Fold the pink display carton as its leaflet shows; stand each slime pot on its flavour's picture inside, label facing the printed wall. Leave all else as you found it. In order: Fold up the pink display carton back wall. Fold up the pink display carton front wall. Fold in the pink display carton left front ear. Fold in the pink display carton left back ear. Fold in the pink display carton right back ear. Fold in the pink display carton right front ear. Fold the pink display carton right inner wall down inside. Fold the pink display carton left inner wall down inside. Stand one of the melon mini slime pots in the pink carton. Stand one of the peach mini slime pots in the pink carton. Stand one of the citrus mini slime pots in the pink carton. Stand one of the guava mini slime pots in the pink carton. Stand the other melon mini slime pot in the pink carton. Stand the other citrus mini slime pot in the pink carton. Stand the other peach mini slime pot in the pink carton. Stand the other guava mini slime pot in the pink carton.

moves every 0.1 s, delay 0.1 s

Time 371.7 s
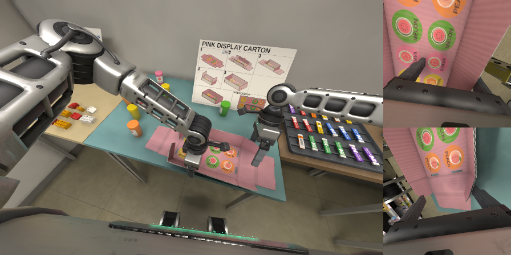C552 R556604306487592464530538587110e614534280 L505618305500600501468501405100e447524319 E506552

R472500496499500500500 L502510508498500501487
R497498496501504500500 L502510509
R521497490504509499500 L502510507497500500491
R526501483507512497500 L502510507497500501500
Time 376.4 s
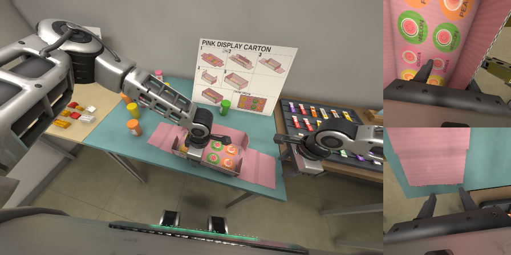C551 R586615299500600501520499598055e630531249 L507617310500600501468501405065e447524319 E506552

R493504504e498498510
R491502505500500501500e497498511
R491502505e499501506
R492500504504500500500e500503500
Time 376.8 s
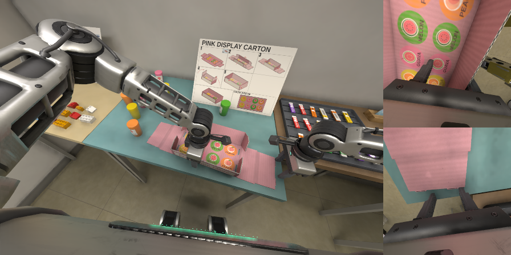C551 R584617299501600500523500597055e629531253 L507617310500600501468501405065e447524319 E506552

R493499503509500499500e502501493
R493497503514499499500e503499487
R493497504516500499500
R490498504511507499500
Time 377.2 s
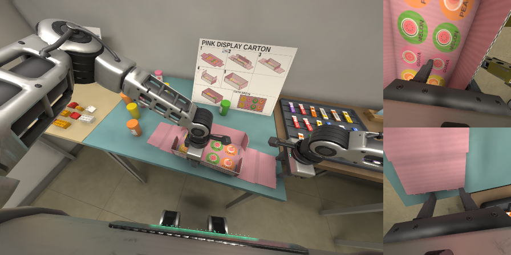C551 R584616300506599514524485596056e630531248 L507617310500600501468501405065e447524319 E506552

R489500503505514501500
R491501501502516502500
R495501499500516503500
R496496500498516508503
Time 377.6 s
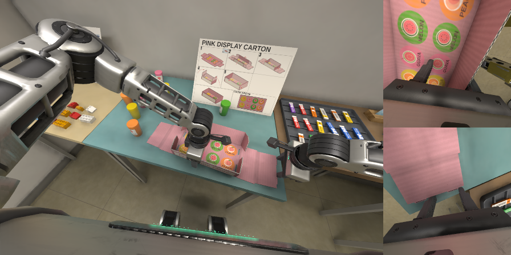C551 R583615299512598518542478588055e629532250 L507617310500600501468501405065e446523319 E506552

R496489501496515512505
R494484503495514514500
R493482504495513513506
R492480507495514512500
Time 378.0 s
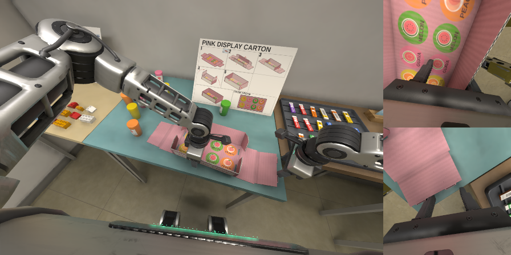C551 R582610299499599510563492578065e630530245 L507617310500600501468501405065e447523319 E506552

R491479508494516510505
R489478510496516506500
R487478511498514503505
R483479513499510502500
